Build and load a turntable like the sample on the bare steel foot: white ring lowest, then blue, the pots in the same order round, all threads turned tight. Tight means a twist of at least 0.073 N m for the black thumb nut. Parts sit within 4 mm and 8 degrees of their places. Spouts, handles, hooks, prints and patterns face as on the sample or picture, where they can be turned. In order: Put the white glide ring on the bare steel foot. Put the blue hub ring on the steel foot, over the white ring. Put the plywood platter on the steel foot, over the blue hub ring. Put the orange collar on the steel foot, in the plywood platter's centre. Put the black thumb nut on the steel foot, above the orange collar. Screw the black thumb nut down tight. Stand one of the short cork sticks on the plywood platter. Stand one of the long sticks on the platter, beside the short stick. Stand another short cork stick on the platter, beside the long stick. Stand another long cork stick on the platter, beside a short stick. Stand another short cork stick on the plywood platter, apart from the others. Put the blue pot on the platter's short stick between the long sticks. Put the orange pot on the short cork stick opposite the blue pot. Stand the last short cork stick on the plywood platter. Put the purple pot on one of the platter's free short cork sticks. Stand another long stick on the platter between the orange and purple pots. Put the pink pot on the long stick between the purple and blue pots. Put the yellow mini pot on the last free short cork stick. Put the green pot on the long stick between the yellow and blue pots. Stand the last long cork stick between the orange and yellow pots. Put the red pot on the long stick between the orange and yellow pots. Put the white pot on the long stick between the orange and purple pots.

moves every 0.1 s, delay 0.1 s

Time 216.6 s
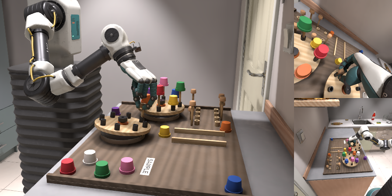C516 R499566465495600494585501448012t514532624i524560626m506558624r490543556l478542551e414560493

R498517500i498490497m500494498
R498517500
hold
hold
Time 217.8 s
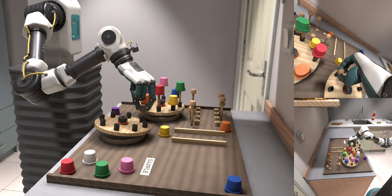C516 R498566464502600499585498447012t515533624i524561626m506558624r490543556l478542551e404554486

R498498501t500498500i500501500m500501500
Rt500496500i499503500m500503500
Rt500495500i499505500m500505500
Rt500491500i500511499m500511500r500498504l501498504
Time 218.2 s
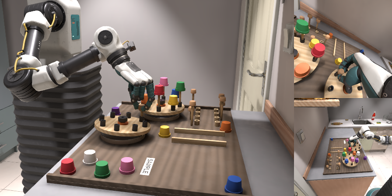C516 R498566464503600501585498447017t515530624i524563626m506561624r490543556l478542551e402553484

Rt500494500i500508499l500499503
Rt500497500i500504500m500505501r500498507l501498506
Rt500507500i500495500m500497501r500499507l501499506
R501498503498500501500t500507500i500495500l501499505
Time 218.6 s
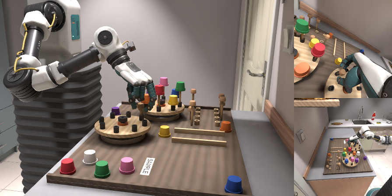C516 R497566464503600501585498447032t515523624i524571626m506570625r490541561l478540556e402553484

R501497504496500503500i500494500m500495500
R501497504496500503500t500505500i500494500m500494500
R501498503497500502500i500494500m500495500
R500498502498500502500t500504500i500494500m500494500
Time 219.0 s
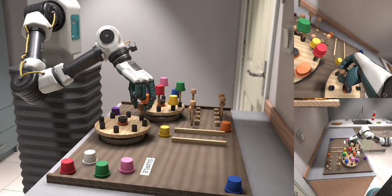C516 R498566464500600496585498447018t515531625i524563626m506564626r490541566l479539559e407557489

Rt500499500i500494500m500500499
R500499501i500494500
Ri500494500
Rt500503499i499498499m500499499
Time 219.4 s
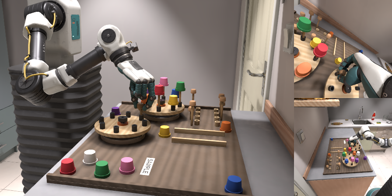C516 R498566464499600495585499447016t515529625i524557626m506564625r490541566l479539559e409558490

Rt501509498i499498498m500497499l500500499
Rr500500497l500500497
Ri499497499
Rt501508498i499496499m500496499r500500497
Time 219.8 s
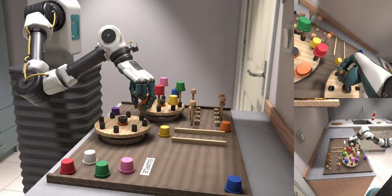C516 R498566464499600495585499447014t515531624i524557625m507563625r490541564l478539558e409558490

Rt501508498i499495499r500500497l501501498
Rt501510497i499494498m499495498l501501498
R500499500502500499500t501512497i499494498m499494498r500500497l501501498
R499499499504500499500r500501497l500501498
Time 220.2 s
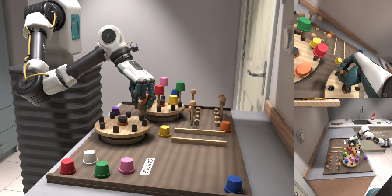C516 R498566464499600496585499448013t515532624i524556625m506563625r490541560l479540555e408557489

R500500499502500501500m500494498l500500498
R502501502499500504500r500501497l500500498
R504502504496500506500t500513496i498493498m500493498l500501498
R504503504496500506500t501515495i498493497m500492497r500501498
